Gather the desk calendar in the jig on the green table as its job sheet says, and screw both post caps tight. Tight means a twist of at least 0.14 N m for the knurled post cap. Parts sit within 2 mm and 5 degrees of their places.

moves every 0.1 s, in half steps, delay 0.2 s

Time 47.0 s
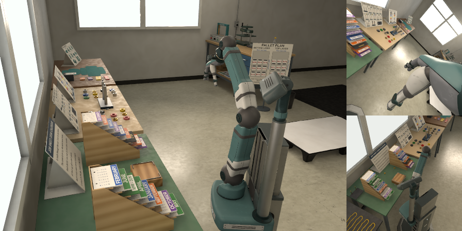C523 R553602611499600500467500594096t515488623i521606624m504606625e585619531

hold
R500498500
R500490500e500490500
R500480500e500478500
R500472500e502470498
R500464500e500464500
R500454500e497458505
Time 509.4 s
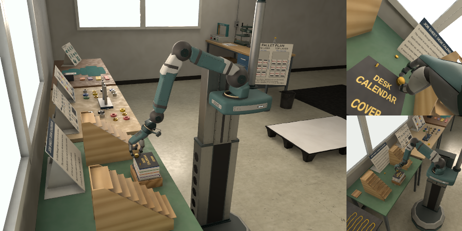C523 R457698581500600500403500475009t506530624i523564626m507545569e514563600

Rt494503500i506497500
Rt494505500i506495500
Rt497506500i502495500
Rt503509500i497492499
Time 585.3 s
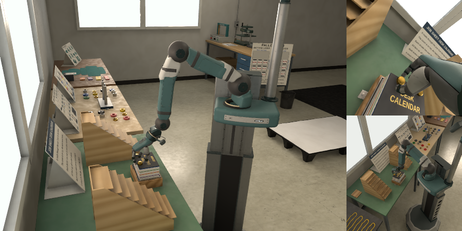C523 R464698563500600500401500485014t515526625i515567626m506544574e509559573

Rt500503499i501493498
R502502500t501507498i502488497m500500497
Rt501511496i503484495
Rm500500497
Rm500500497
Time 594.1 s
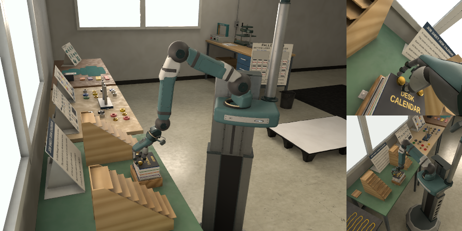C523 R464698563500600500401500485002t501535624i529559625m507545570e509559573

hold
Rt511508498
Rt511509497i495491496
Rt511510497i494490496
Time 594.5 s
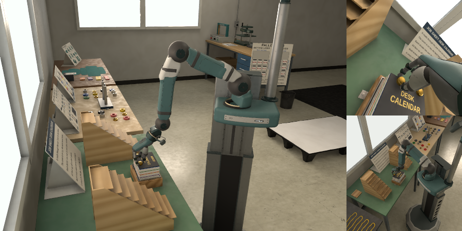C523 R464698562500600500401500485003t504534625i526559626m507545570e509559573

Rt511510496i494490495
Rt511512496i495489496
Rt510513496i496488496
Rt508513496
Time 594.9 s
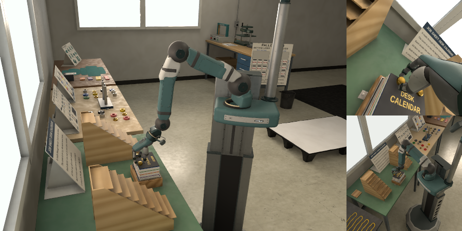C523 R464698562500600500401500485008t510531624i520563626m507545570e509559573

Rt503499500i498500500
Rt501496500i500503500
Rt500495499i500504499
Rt497497499i503503499
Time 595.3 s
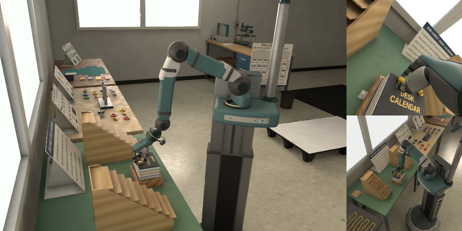C523 R464698563500600500401500485010t515530625i515565626m507545570e509559573

Rt491500500i508500500
Rt486504500i512496500
Rt487507500i512493500
Rt493508500i506492500
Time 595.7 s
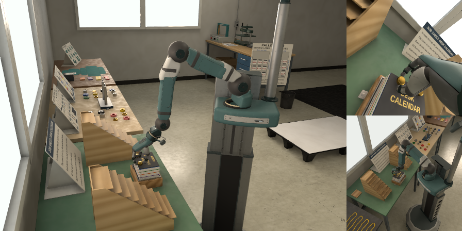C523 R464698563500600500401500485015t509527624i521567626m507545570e509559573

Rt502510500i499490499
Rt509513499i494488497
Rt510512498i493488496
Rt511508499i495491497
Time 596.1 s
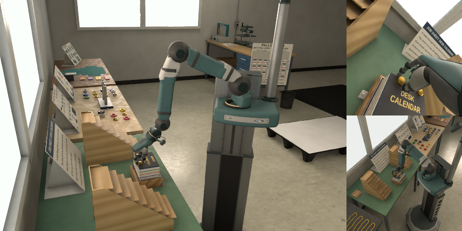C523 R464698563500600500401500485001t501536624i529558626m507545570e509559573

Ri495491497
Rt512508498
Rt512509497i495491496
Rt512510496i494490495
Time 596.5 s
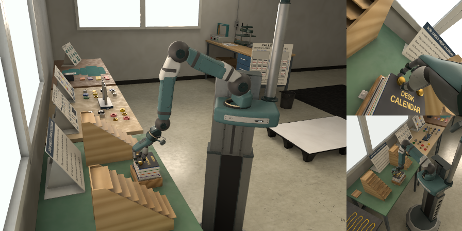C523 R464698562500600500401500485003t504534625i526559626m507545570e509559573

Rt512511496i494490496
Rt511512496i495488496
Rt509513496i497487496
Ri499487496
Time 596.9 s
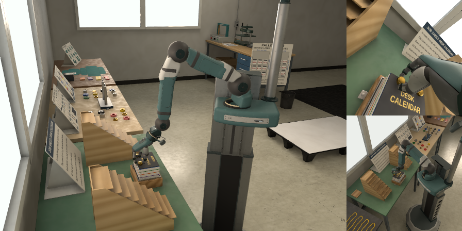C523 R464698563500600500401500485008t511531624i519563626m507545570e509559573

Rt501498500i498502500
Rt500495500i499505500
Rt498495500i501504500
Rt494498499i507501499
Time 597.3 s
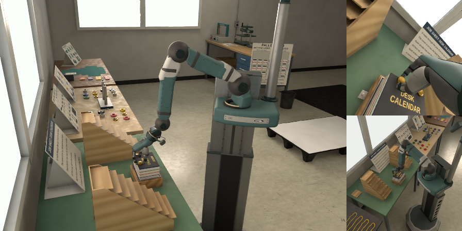C523 R464698563500600500401500485011t515529624i515565626m507545570e509559573

Rt488502500i511497500
Rt486506500i513494500
Rt491508500i509493500
Rt499510499i502492499
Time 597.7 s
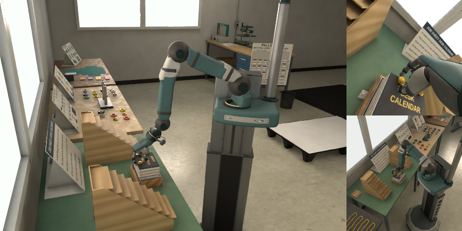C523 R464698563500600500401500485014t509527624i522567626m507545570e509559573

Rt507512499i495489498
Rt510512498i493487496
Rt511508499i495491497
Ri495491497
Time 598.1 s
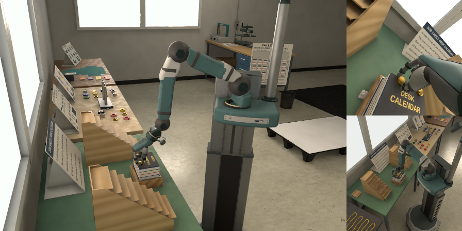C523 R464698563500600500401500485001t502536624i528558626m507545570e509559573

Rt511508498
Rt511509497i494491496
Rt512510497i494491496
Rt512510497i494490496
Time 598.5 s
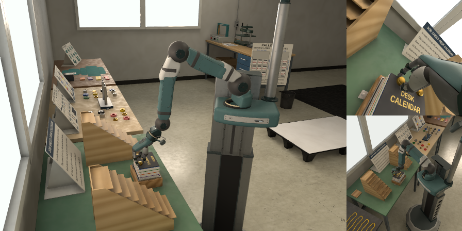C523 R464698562500600500401500485003t505534624i526559626m507545570e509559573

Rt511511496i495489496
Rt510512496i496488496
Rt510513496
Rt505498500i497502500
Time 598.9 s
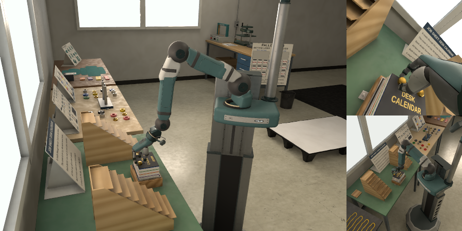C523 R464698562500600500401500485007t509532624i519562626m507545570e509559573

Rt500494500i498506500
Rt499493500
Rt495496500i504503500
Rt489500500i509499500
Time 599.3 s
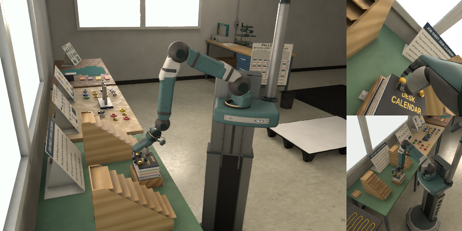C523 R464698562500600500401500485012t516529624i515566626m507545570e509559573

Rt486505500i513495500
Rt487507500i511493500
Rt496509500i505492499
Rt504511499i497490498
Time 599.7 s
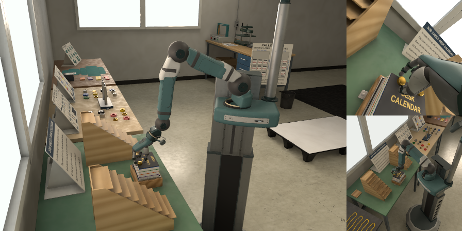C523 R464698563500600500401500485011t503529624i527565626m507545570e509559573

Rt510513498i494487496
Rt511508499i494491497
Rt511507499
Ri495492497
Rt512508498i495492497
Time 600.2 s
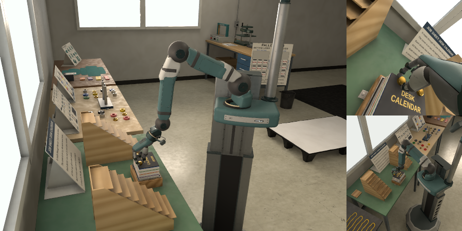C523 R464698562500600500401500485000t503536624i527558626m507545570e509559573

Rt513509498i495492497
Rt514509497i495491496
Rt515510497i495491496
Ri495490496
Rt510512496i496489496
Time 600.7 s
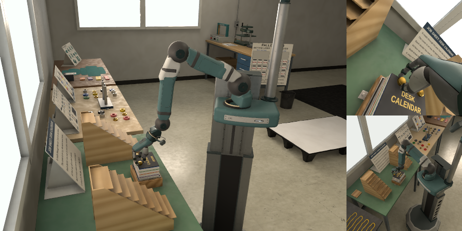C523 R464698562500600500401500485004t503534623i523560626m507545570e509559573

Rt502498500i496503500
Rt499494500i497505500
Rt497491501i498508501
Rt496495500i502504500
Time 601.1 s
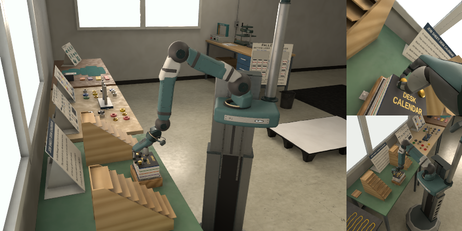C523 R464698561500600500401500484004t518534624i517561625m507545570e509559573

Rt492499500i507501500
Rt487503500i512497500
Rt486507500i512494500
Rt492508500i508493500
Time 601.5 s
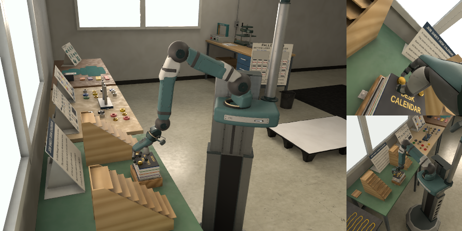C523 R464698563500600500401500485015t514526624i517568626m507545570e509559573

Rt501510499i500491499
Rt508512498i495487497
Rt510512498i493487496
Rt511508499i495492497
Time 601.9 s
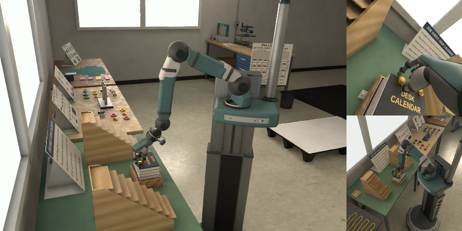C523 R464698563500600500401500485003t500534624i530560626m507545570e509559573

Rt511507499
Rt512508498i495493497
Rt513508498i495492497
Rt513509497i494492496
Rt514510497
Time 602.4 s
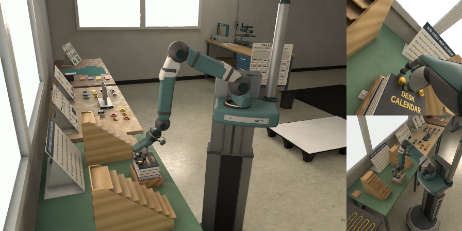C523 R464698562500600500401500485002t502535624i525558626m507545570e509559573

Rt515511497i495491496
Rt512512497i496490497
Rt510513496
Rt502508497i499493498
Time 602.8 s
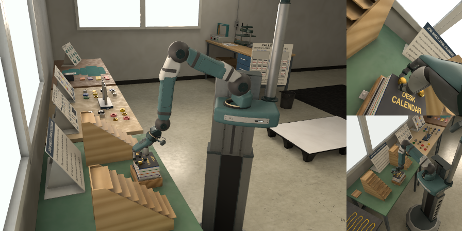C523 R464698562500600500401500485006t509532624i520561625m507545570e509559573

Rt499499499i499501499
Rt496491501i498508501
Ri498508501
hold
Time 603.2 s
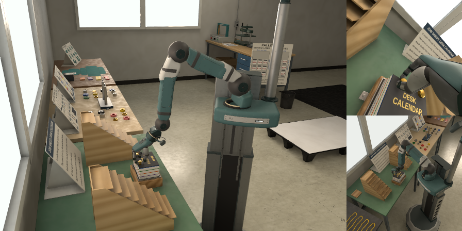C523 R464698561500600500401499485003t518534623i517560625m507545570e509559573

hold
Rt500499500
hold
Rm500500502
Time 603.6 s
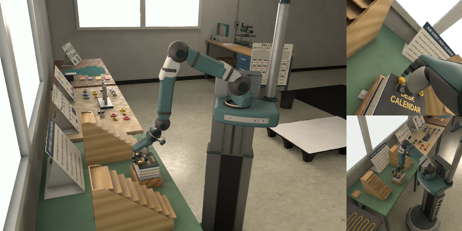C523 R464698563500600500401500485015t515527624i515568626m507545570e509559573

Rt500499500i500500499
Rm499500502
Rt500504500i500493499m499499503
Ri500495500
Rm500499502
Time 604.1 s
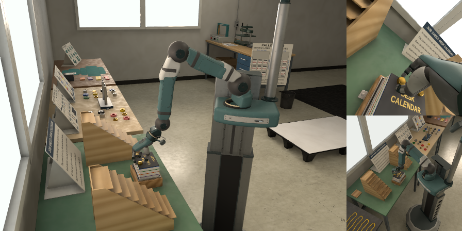C523 R464698563500600500401500485015t515526624i515568625m507545572e509559573

Rt500504500i500501500
Ri501494498
Rt501509498i502488497m500500497
Rt502513496i503482495
Rt501513495i502484495m500500497
Rt501514496i502483495m500500497
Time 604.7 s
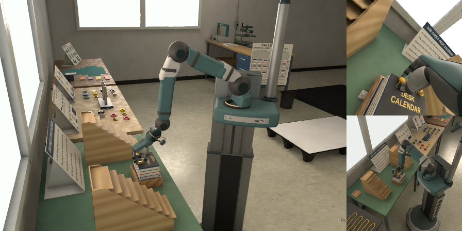C523 R464698563500600500401500485009t515530624i515565625m506544574e509559573

R500500500t501514496i502484495m500500497
R498498500m500500497
R496500498m500500497
R496500498
Rm500500497
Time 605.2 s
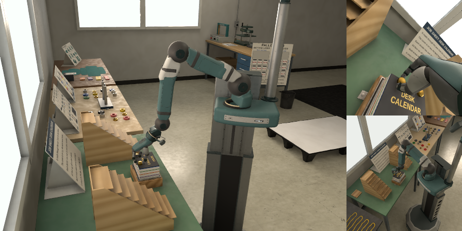C523 R464698562500600500401500485008t515530624i515563625m506544569e509559573

hold
Rt501516495i502486495m500500497
hold
hold
Rm500501499
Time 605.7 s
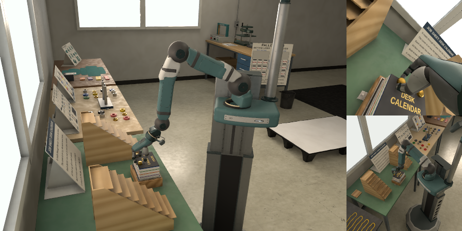C523 R463698562500600500401500485008t515529624i515561625m506544565e509559573

hold
hold
hold
hold
hold
R498500498
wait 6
Ri502488496
hold
hold
hold
R496500498
hold
hold
hold
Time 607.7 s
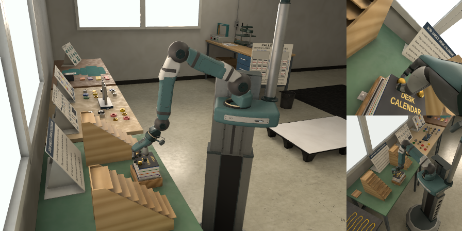C523 R463698562500600500401500485009t515529624i515561625m506545563e509559573

hold
hold
hold
hold
hold
hold
R498500502
R500500504
R501500506
R501500506
R501500506500500500500
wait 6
R500500502
hold
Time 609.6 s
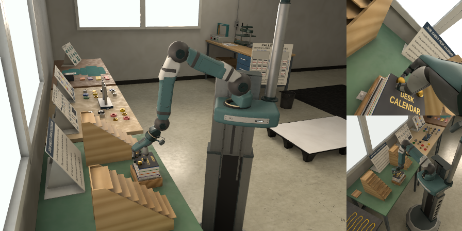C523 R463698563500600500401500485009t517529624i516562625m506545563e509559573

Rt499517495
hold
Rt499510497i501492498
Rt500502500i500499500
Rt500498500i500502500
Rt500496500i500503500
Rt500493500i500508500m500500502
Rt499490500i500511500
Rt499494500i500508500m500498507
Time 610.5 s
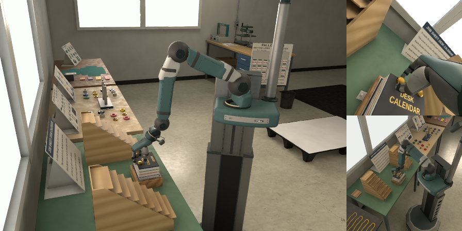C523 R463698563500600500401500485013t517527625i516564625m506545563e509559573

Rm500498508
Rt499500500m500499507
Ri499500500m500501504
R500490500m500501502
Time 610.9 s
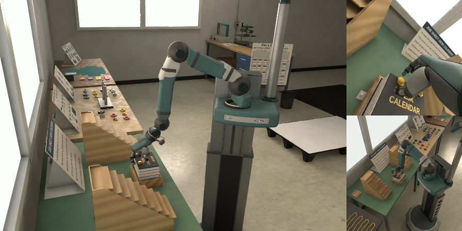C523 R463698563500600500401500485025t516519625i516574626m506543569e509559573

R500468502
R508448503m500500501
R527440505500502498500
R547442509
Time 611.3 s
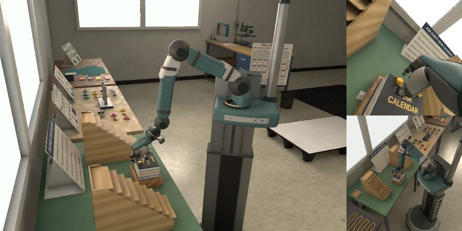C523 R463695563500600500401500485025t515519625i515575626m506544573e510556574

R570454513
R582466515
R578474514
R562480512
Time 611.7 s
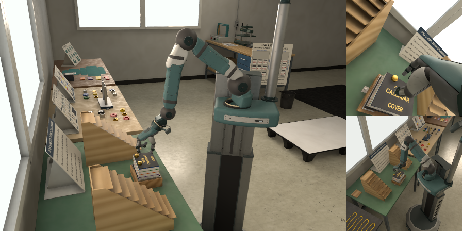C523 R473683565500600500401500486025t515519625i515575626m506543574e519544575

R541486508
R523492504
hold
hold
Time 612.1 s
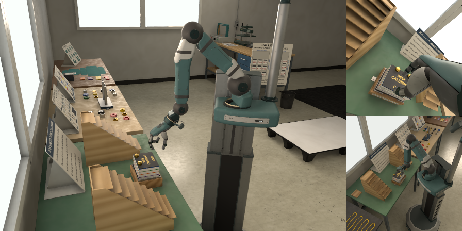C523 R487678568500600500401500486025t515519625i515575626m506543574e524538576

hold
R500500500
hold
hold
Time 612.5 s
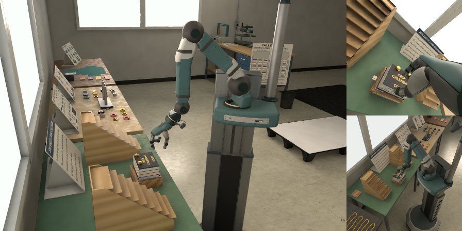C523 R488678568500600500401500486025t515519625i515575626m506543574e525537576

hold
hold
hold
hold
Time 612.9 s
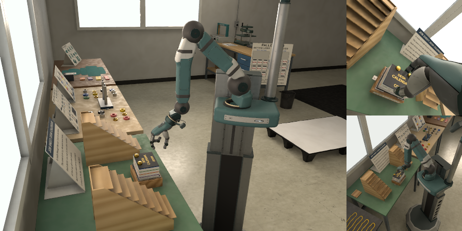C523 R488678568500600500401500486025t515519625i515575626m506543574e525537576

hold
hold
hold
hold
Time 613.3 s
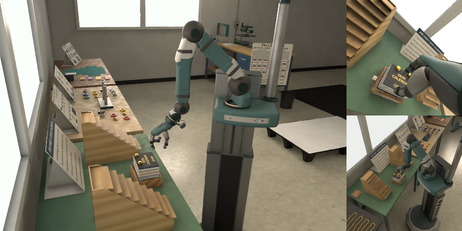C523 R488678568500600500401500486025t515519625i515575626m506543574e525537576

done
